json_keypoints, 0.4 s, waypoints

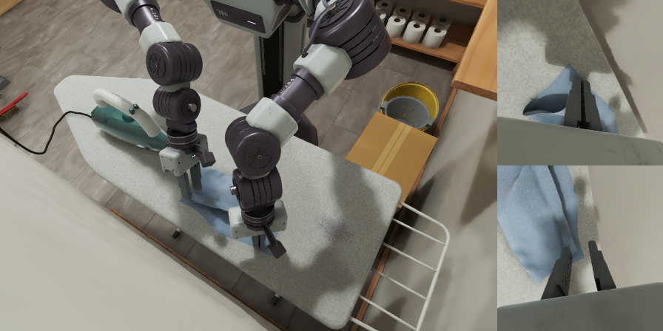R 630 186 930, 44 22 -87, 89 3 46, 29. L 646 380 891, 23 8 -97, 67 -73 10, 2. Camera 755 497 1567, -35 -32 -88, -53 84 -9
{"right": {"points": [576.4, 159.5, 1034.4, 607.9, 185.8, 919.0, 651.6, 187.1, 941.8]}, "left": {"points": [618.4, 370.1, 1007.9, 653.0, 371.5, 892.5, 638.0, 387.9, 890.3]}}

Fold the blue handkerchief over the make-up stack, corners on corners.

{"right": {"points": [549.1, 180.6, 998.8, 617.7, 192.4, 900.1, 637.7, 195.8, 918.2]}, "left": {"points": [618.6, 370.1, 1007.7, 654.3, 370.3, 892.4, 637.2, 389.1, 890.0]}}
